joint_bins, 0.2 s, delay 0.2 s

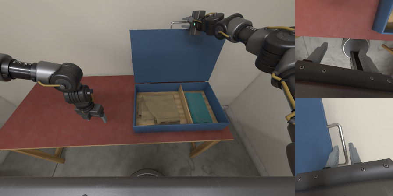R joints 97 24 -110 44 -4 10 21, 908 -225 550, 86 44 -25, 27 1 96, 26. L joints 99 39 -120 125 -66 -8 -15, 414 270 261, 0 0 -100, -13 -99 0, 84. Torso joints 932. Base. Head 0 52. Camera 125 0 813, 62 0 -79, 0 -100 0

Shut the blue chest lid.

126 124 128 120 128 132 128 61 128 128 128 128 128 128 128 195 128 128 128 128 128 128
